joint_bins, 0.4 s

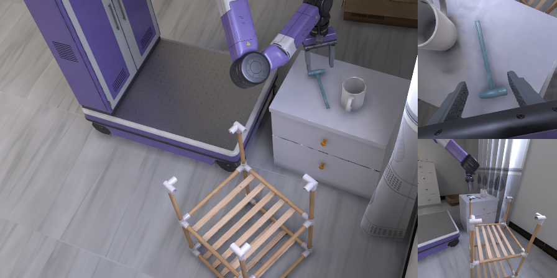R joints 64 58 -113 135 44 -104 132, 627 14 520, 11 -14 -98, -85 -52 -2, 70. Torso joints 150. Camera 959 -1265 2018, -32 47 -82, 91 39 -13

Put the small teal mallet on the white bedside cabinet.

124 136 131 132 136 129 135 161 129
